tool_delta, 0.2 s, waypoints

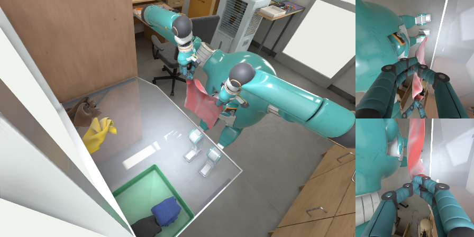R 121 496 661, 30 95 9, -72 29 -63, 0, tips 0 0 144, 12 4 146, -12 -1 144. L 255 498 507, 13 90 42, -74 37 -56, 0, tips 0 3 145, 12 -2 146, -12 -5 147. Base. Camera 1574, 9 78 62, 99 -12 0

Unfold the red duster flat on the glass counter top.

R493506527501501500501t500520487i500482491m500488493 L504508528501501499500t500478486i500517490m500520489 B500500500
